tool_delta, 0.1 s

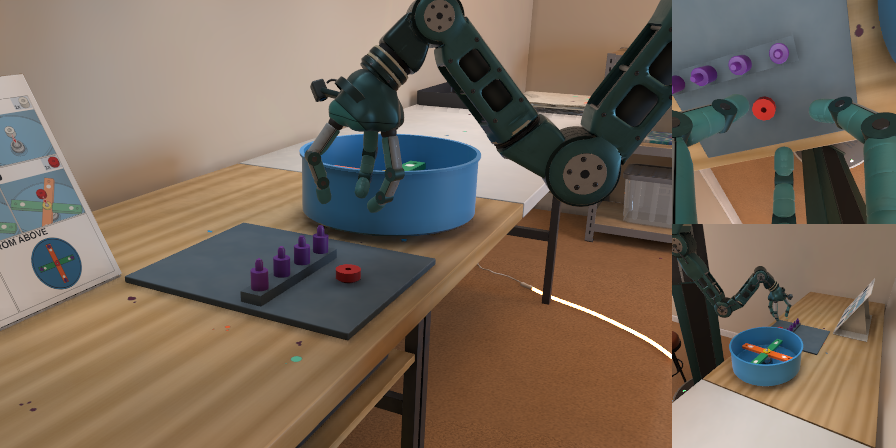R 28 251 896, -11 99 3, 96 10 27, 55, tips 0 -42 153, 29 17 153, -28 16 153. Base. Camera 370, 0 31 95, 100 -1 0

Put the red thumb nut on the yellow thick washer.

R471488527492494492489t500512500i497498500m502499500 B500500500
